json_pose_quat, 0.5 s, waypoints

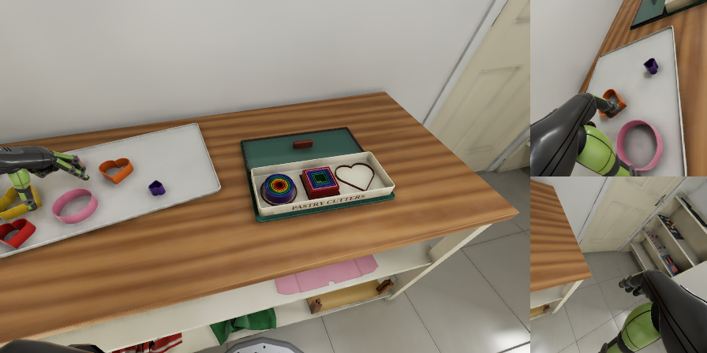R 328 -482 271, 1 0 -100, 87 -49 1, 96, tips 15 -12 123, 21 106 124, 4 106 125, -13 107 122, -28 104 102. L 358 534 85, -1 0 -100, -91 42 1, 96, tips 15 9 124, 24 -102 125, 7 -102 125, -10 -40 66, -21 -39 60. Base. Head 10 48. Camera 96 14 517, 66 11 -75, 17 -98 0
{"right": {"position": [0.328, -0.482, 0.271], "rotation": [0.003, 0.862, 0.507, 0.004], "gripper": 0.096, "thumb": [0.015, -0.012, 0.123], "index": [0.021, 0.106, 0.124], "middle": [0.004, 0.106, 0.125], "ring": [-0.013, 0.107, 0.122], "little": [-0.028, 0.104, 0.102]}, "left": {"position": [0.358, 0.534, 0.085], "rotation": [0.003, 0.540, -0.842, -0.001], "gripper": 0.096, "thumb": [0.015, 0.009, 0.124], "index": [0.024, -0.102, 0.125], "middle": [0.007, -0.102, 0.125], "ring": [-0.010, -0.040, 0.066], "little": [-0.021, -0.039, 0.060]}, "base": [0.000, 0.000, 0.000], "head": [0.174, 0.842]}

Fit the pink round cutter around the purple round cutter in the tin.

{"right": {"rotation": [0.002, 0.862, 0.507, 0.004]}, "left": {"position": [0.361, 0.535, 0.035], "rotation": [0.002, 0.539, -0.842, -0.003], "index": [0.024, -0.102, 0.126], "ring": [-0.010, -0.041, 0.066], "little": [-0.021, -0.039, 0.059]}}
